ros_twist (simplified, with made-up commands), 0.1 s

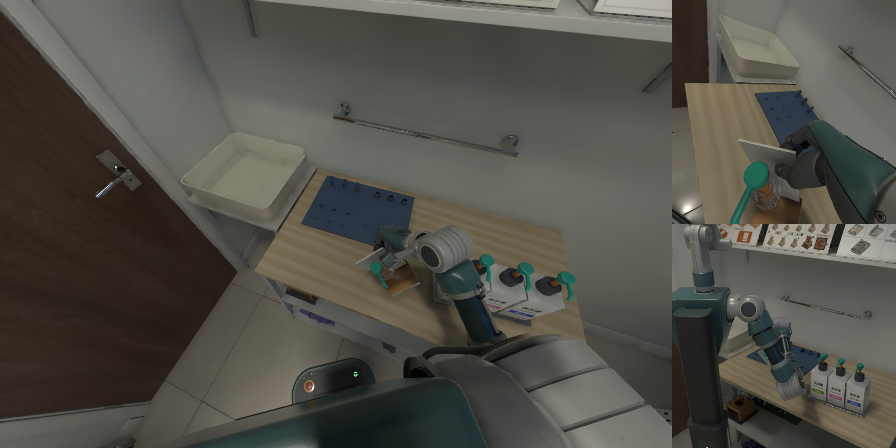R 372 -198 206, -3 15 -99, 99 13 -1, 0, tips 14 41 124, 23 55 126, 5 55 125, -10 43 56, -22 42 51. Base. Head -12 55. Camera 122 -19 763, 56 -12 -82, -21 -98 0

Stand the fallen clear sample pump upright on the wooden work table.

twist: {linear: {x: 0.018, y: -0.066, z: 0.035}, angular: {x: 0.66, y: 0.05, z: -0.29}}
gripper: {position: 0.000}
thumb: {thumb_x: 0.000, thumb_y: 0.000, thumb_z: 0.000}
index: {index_x: 0.000, index_y: 0.000, index_z: 0.000}
middle: {middle_x: 0.000, middle_y: 0.000, middle_z: 0.000}
ring: {ring_x: 0.000, ring_y: 0.000, ring_z: 0.000}
little: {little_x: 0.000, little_y: 0.000, little_z: 0.000}
cmd_vel: {linear: {x: 0.000, y: 0.000}, angular: {z: 0.00}}
head: {pan: 0.00, tilt: 0.00}
